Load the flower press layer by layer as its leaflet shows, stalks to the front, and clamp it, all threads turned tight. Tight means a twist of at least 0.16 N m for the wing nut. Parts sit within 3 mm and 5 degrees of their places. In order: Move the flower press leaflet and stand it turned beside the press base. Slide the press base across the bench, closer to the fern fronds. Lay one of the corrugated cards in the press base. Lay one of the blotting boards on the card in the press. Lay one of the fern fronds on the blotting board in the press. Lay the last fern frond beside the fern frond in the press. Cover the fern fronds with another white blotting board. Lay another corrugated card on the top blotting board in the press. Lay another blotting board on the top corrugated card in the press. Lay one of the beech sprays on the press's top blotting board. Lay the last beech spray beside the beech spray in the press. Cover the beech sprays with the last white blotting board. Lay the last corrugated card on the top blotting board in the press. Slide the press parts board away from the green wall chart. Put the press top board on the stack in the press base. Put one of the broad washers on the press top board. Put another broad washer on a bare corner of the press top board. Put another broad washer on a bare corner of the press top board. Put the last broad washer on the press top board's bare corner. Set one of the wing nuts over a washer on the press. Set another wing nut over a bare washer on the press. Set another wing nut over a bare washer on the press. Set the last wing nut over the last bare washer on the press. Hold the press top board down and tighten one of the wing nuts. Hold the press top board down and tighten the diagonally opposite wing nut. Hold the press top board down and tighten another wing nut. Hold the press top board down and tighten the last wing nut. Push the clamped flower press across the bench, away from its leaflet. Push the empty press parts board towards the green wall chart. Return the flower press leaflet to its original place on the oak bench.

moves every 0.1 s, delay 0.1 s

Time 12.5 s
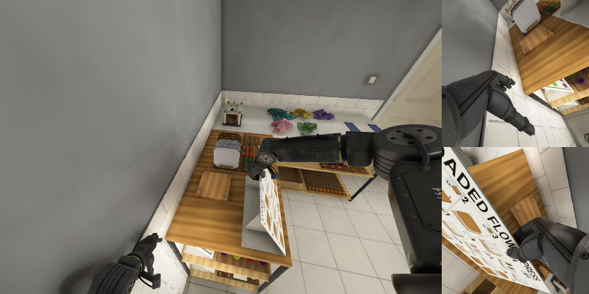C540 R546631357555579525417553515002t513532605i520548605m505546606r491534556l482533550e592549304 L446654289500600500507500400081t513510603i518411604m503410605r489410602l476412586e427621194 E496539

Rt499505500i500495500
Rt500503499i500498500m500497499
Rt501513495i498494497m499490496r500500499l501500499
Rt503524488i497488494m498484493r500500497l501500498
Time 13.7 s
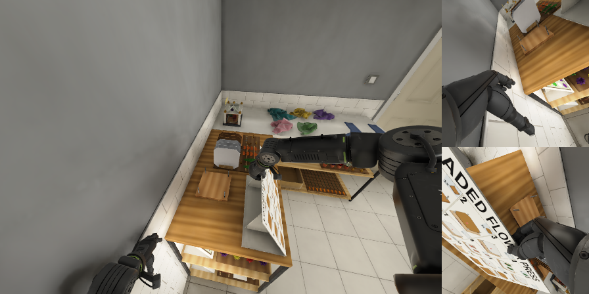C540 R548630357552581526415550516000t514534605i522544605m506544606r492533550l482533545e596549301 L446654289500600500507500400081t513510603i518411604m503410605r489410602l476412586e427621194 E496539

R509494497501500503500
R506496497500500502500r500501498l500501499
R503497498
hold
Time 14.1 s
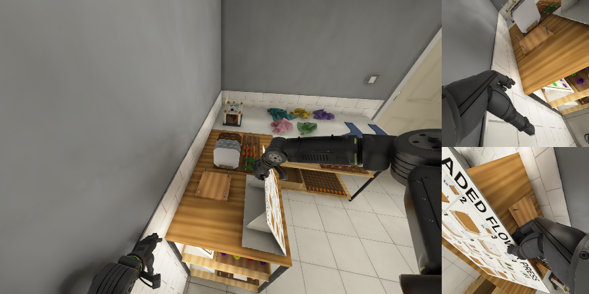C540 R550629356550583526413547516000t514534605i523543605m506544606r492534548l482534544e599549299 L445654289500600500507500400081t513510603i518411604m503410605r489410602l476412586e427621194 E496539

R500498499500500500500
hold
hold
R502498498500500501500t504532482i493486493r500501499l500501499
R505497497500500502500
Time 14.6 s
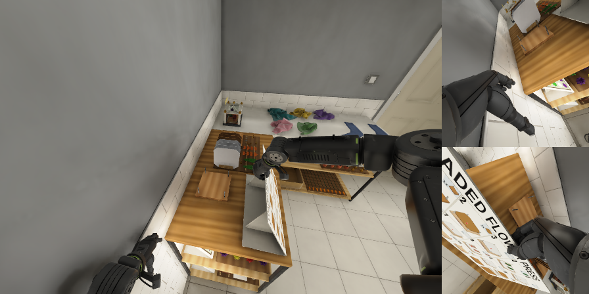C540 R551629356549583526413546516000t514534605i522544605m506544606r492534548l482534543e599549299 L445654289500600500507500400081t513510603i518411604m503410605r489410602l476412586e427621194 E496539

R510494497501500504500
R514493496501500506500
R518492496502500508500r499501500
R520491495502500509500
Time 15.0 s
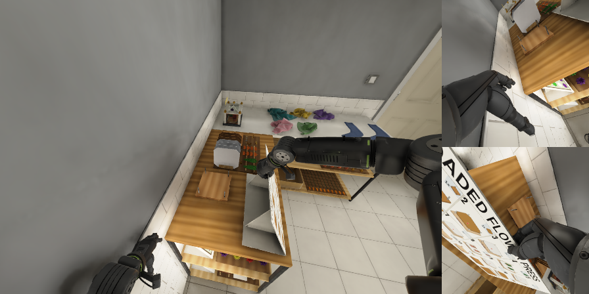C540 R555627356543586527410540517000t513534604i519544605m506544606r492535547l482535543e605550294 L445654289500600500507500400081t513510603i518411604m503410605r489410602l476412586e427621194 E496539

R522492495502500509500
R522492495501500509500
R519493495501499508500
R516492496501500507500
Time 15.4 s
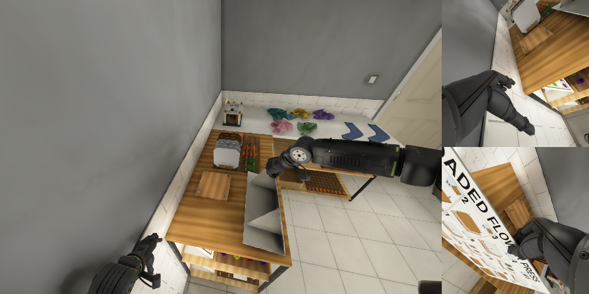C540 R562625354533590529406529517000t513534604i519544605m506544606r491536547l482535543e613551286 L445654289500600500507500400081t513510603i518411604m503410605r489410602l476412586e427621194 E496539

R511491497501500504500 L499500499
R507489498501500502500
R502488498500500501500
R500488498e501494498
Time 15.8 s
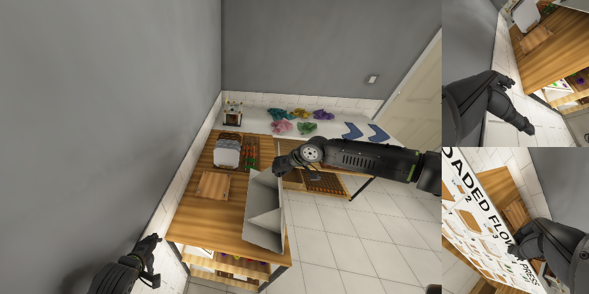C540 R565622354529591530405525517000t513534605i519544605m506543606r491536547l482535543e616552282 L445654289500600500507500400081t513510603i518411604m503410605r489410602l476412586e427621194 E496539

R499490498
R499492499
hold
hold
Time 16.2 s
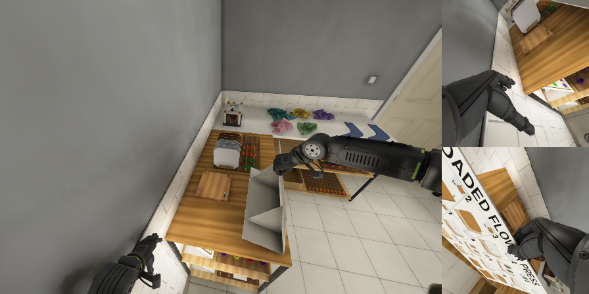C540 R565620354529591530405525517000t513534605i519544605m506543606r491536547l482535543e616550282 L445654289500600500507500400081t513510603i518411604m503410605r489410602l476412586e427621194 E496539

hold
hold
hold
hold
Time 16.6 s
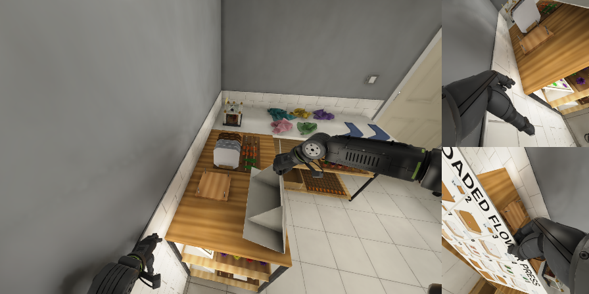C540 R565619354529591530405525517000t513534605i519544605m506543606r491536547l482535543e616550282 L445654289500600500507500400081t513510603i518411604m503410605r489410602l476412586e427621194 E496539

R498498498
hold
hold
R499498499
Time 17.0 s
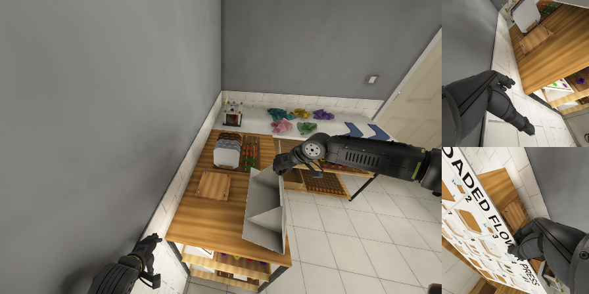C540 R565619354529591530405525517000t513534605i519544605m506543606r491536547l482535543e616550282 L445654289500600500507500400081t513510603i518411604m503410605r489410602l476412586e427621194 E496539

hold
hold
R499498494501499500500
R499498489501498500500
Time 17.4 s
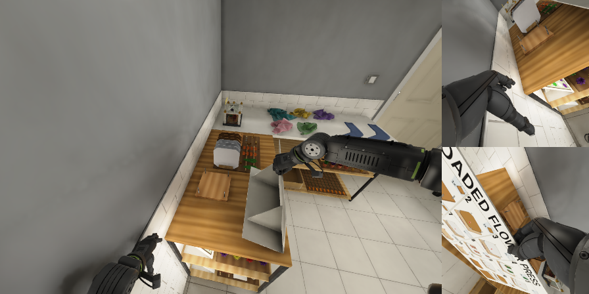C540 R565619353529591530405525517000t513534605i519544605m506543606r491536547l482535543e616550282 L445654289500600500507500400081t513510603i518411604m503410605r489410602l476412586e427621194 E496539

R499498481500496500500
R500499474500494500500t504531482m498485491
R500499465500493500500
R500499458499491500500
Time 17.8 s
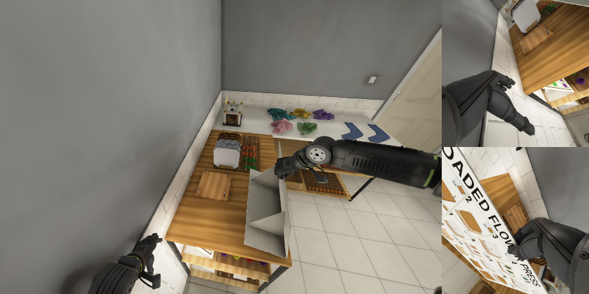C540 R565619345527591532404525511000t513534604i519544605m506543606r491536547l482535543e620552276 L445654289500600500507500400081t513510603i518411604m503410605r489410602l476412586e427621194 E496539

R500499453499490500500
R499499452499489500500
R498499456499488500500
R497499462499487500500
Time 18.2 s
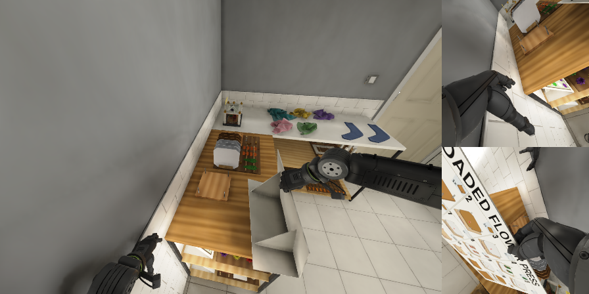C540 R565619330523591535403525498000t513534604i519544605m506544606r491536547l482535543e626554265 L445654289500600500507500400081t513510603i518411604m503410605r489410602l476412586e427621194 E496539

R496499469499486500500
R495499475500486500500
R494499482500485500500
R494499486499485499500
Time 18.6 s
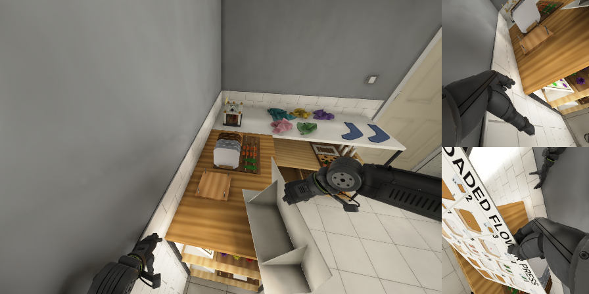C540 R564619321516591539405525481000t513534604i519544605m506544606r491536547l482535543e628556259 L445654289500600500507500400081t513510603i518411604m503410605r489410602l476412586e427621195 E496539

R494499489499485499500
R494499490500485500500
R494499490500485500500
R494499490500485500500
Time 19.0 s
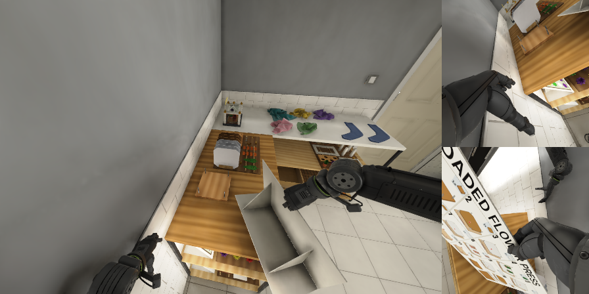C540 R562620317509591541410525463000t513534604i519544605m506544606r491536547l482535543e628556259 L445654289500600500507500400081t513510603i518411604m503410605r489410602l476412586e427621194 E496539

R495498490500484500500e499496505 Le500500501
R495498491500484500500
R496498492500485500500
R496499492500485500500
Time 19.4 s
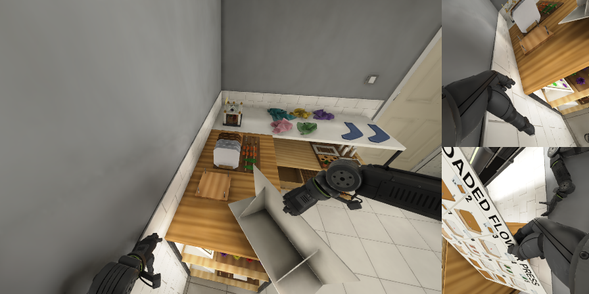C540 R560619314501591542419525447000t513534604i519544605m506544606r491536547l482535543e627555260 L445654289500600500507500400081t513510603i518411604m503410605r489410602l476412586e427621195 E496539

R494499492500485499500
R492499493500485499500t503531482i497485492
R489499495499485500500
R487499497499485500500
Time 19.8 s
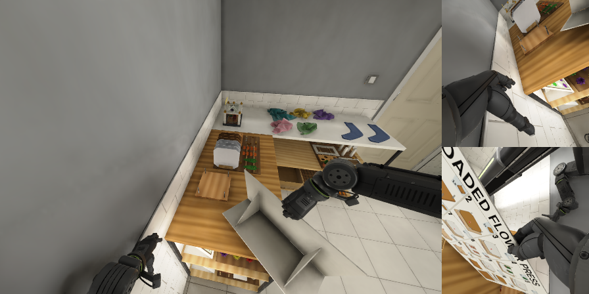C539 R557620312493591541431525432000t513535604i519544605m506544606r491536547l482535543e626554264 L445654289500600500507500400081t513510603i518411604m503410605r489410602l476412586e427621195 E496539

R484498499500485500500
R482498500500485500500
R481498501500485500500
R480499501500485500500
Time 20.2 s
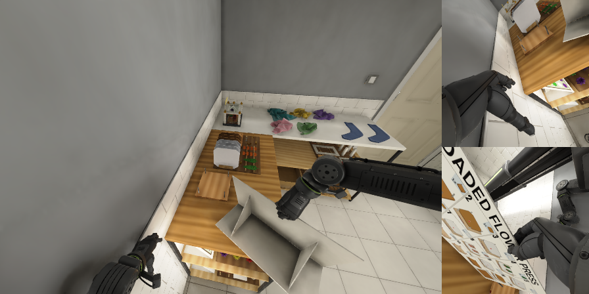C540 R551620312486591538445525420000t513535604i520544605m506544606r491536547l482535543e623553271 L445654289500600500507500400081t513510603i518411604m503410605r489410602l476412586e427621194 E496539

R480499502501485500500
R480498502501485500500e484493525
R480498503500485500500
R479499505500486500500
